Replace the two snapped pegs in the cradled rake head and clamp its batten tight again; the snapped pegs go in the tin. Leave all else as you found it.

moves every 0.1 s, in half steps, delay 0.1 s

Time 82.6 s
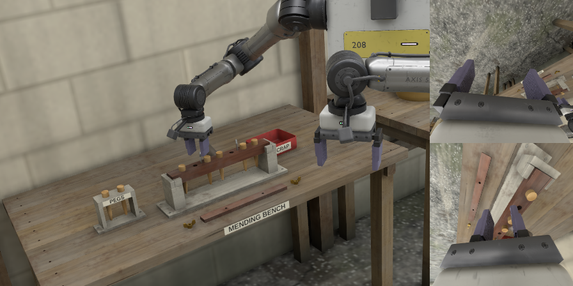C522 R467661629500600500410500544035e512608697 L549614489500600500410500544094e631576484

hold
hold
R473504498500508500503
R443506494500514500500
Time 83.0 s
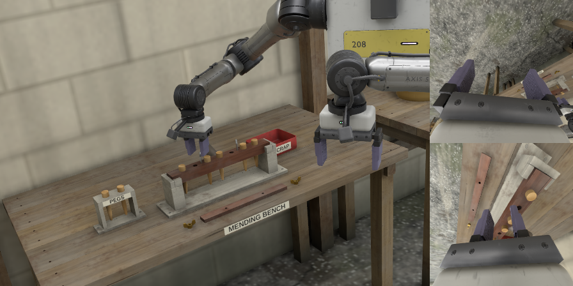C522 R467661629500600500410500544035e512608697 L549614489500600500410500544094e631575484

R416508490500522500500
R403510488500524500500
R399512488500526500500
R395510489500528502500
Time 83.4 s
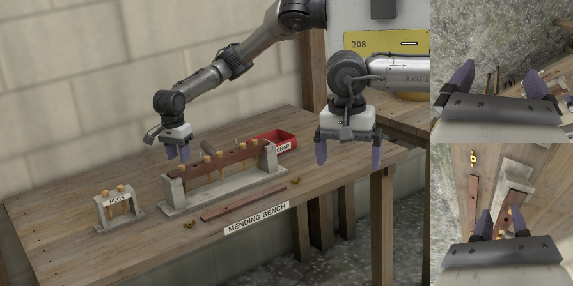C522 R449663627501600500418500558038e504610690 L549614489500600500410500544094e631575484

R397510488500528502500
R397512488500526500500
R397512488500526500500
R395512489500528502500
